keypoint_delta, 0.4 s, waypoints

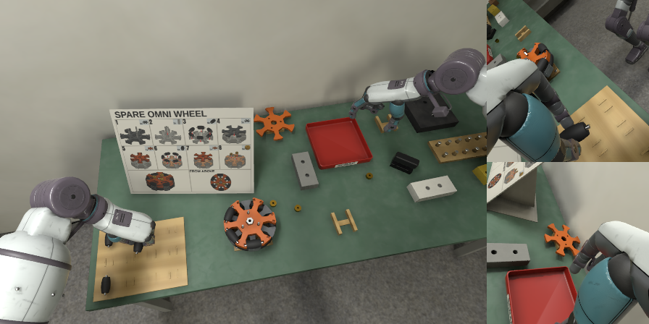R 357 696 549, -1 100 1, -87 -1 49, 56, tips 22 6 153, 21 110 154, 9 54 92. L -298 762 214, -15 99 0, -99 -15 1, 8, tips 21 -36 153, 24 -74 155, 9 -55 79. Base. Camera 1687, -3 86 51, 100 3 0

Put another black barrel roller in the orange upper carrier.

R500500499496499503504499499t500500500i500501500m500500500 L665503523484495501467496495t501488497i502512496m500501500 B500500500
